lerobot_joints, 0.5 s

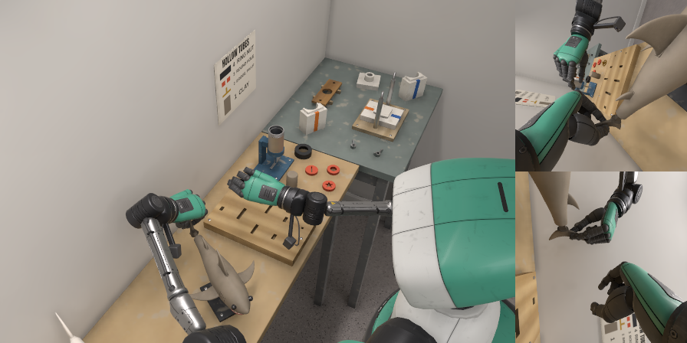R joints 34 43 -46 114 -27 -38 25, 609 -133 171, 88 -26 -39, 45 72 53, 16, tips 15 25 125, 15 68 125, 6 43 74, -10 40 66, -21 39 60. L joints 67 11 -36 55 77 -80 -90, 635 20 131, 37 -18 -91, 31 95 -6, 0, tips 16 -37 124, 16 -55 126, 7 -45 62, -10 -43 56, -22 -41 51. Torso joints 274. Base. Camera -6 491 1056, 48 -54 -69, -75 -66 -1
{"right_j1.pos": 34.3, "right_j2.pos": 42.8, "right_j3.pos": -45.9, "right_j4.pos": 113.8, "right_j5.pos": -26.6, "right_j6.pos": -38.1, "right_j7.pos": 24.9, "right_grip.pos": 16, "right_thumb_x.pos": 15.2, "right_thumb_y.pos": 25.2, "right_thumb_z.pos": 124.7, "right_index_x.pos": 15.2, "right_index_y.pos": 68.1, "right_index_z.pos": 125.2, "right_middle_x.pos": 6.1, "right_middle_y.pos": 43.4, "right_middle_z.pos": 74.2, "right_ring_x.pos": -10.2, "right_ring_y.pos": 39.9, "right_ring_z.pos": 65.9, "right_little_x.pos": -21.5, "right_little_y.pos": 38.9, "right_little_z.pos": 59.9, "left_j1.pos": 67.5, "left_j2.pos": 10.6, "left_j3.pos": -36.3, "left_j4.pos": 55.0, "left_j5.pos": 76.8, "left_j6.pos": -80.3, "left_j7.pos": -90.1, "left_grip.pos": 0, "left_thumb_x.pos": 15.8, "left_thumb_y.pos": -37.1, "left_thumb_z.pos": 124.1, "left_index_x.pos": 16.2, "left_index_y.pos": -54.9, "left_index_z.pos": 125.6, "left_middle_x.pos": 6.8, "left_middle_y.pos": -45.3, "left_middle_z.pos": 62.4, "left_ring_x.pos": -10.0, "left_ring_y.pos": -42.9, "left_ring_z.pos": 55.8, "left_little_x.pos": -21.9, "left_little_y.pos": -41.5, "left_little_z.pos": 50.9, "t1.pos": 274.1, "forward.pos": 0.0, "left.pos": 0.0, "turn_left.pos": 0.0}

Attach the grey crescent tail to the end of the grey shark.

{"right_j1.pos": 34.3, "right_j2.pos": 42.8, "right_j3.pos": -45.9, "right_j4.pos": 113.8, "right_j5.pos": -26.6, "right_j6.pos": -38.1, "right_j7.pos": 24.9, "right_grip.pos": 16, "right_thumb_x.pos": 15.1, "right_thumb_y.pos": 25.3, "right_thumb_z.pos": 124.7, "right_index_x.pos": 15.0, "right_index_y.pos": 67.8, "right_index_z.pos": 125.1, "right_middle_x.pos": 6.0, "right_middle_y.pos": 44.0, "right_middle_z.pos": 74.0, "right_ring_x.pos": -10.2, "right_ring_y.pos": 39.9, "right_ring_z.pos": 66.0, "right_little_x.pos": -21.2, "right_little_y.pos": 38.9, "right_little_z.pos": 60.0, "left_j1.pos": 65.3, "left_j2.pos": 12.5, "left_j3.pos": -36.1, "left_j4.pos": 60.0, "left_j5.pos": 76.8, "left_j6.pos": -80.8, "left_j7.pos": -88.0, "left_grip.pos": 0, "left_thumb_x.pos": 17.9, "left_thumb_y.pos": -49.2, "left_thumb_z.pos": 120.0, "left_index_x.pos": 18.3, "left_index_y.pos": -42.2, "left_index_z.pos": 120.9, "left_middle_x.pos": 6.8, "left_middle_y.pos": -44.4, "left_middle_z.pos": 62.7, "left_ring_x.pos": -10.1, "left_ring_y.pos": -43.1, "left_ring_z.pos": 55.7, "left_little_x.pos": -21.2, "left_little_y.pos": -40.7, "left_little_z.pos": 51.5, "t1.pos": 274.1, "forward.pos": 0.1, "left.pos": 0.1, "turn_left.pos": 0.0}
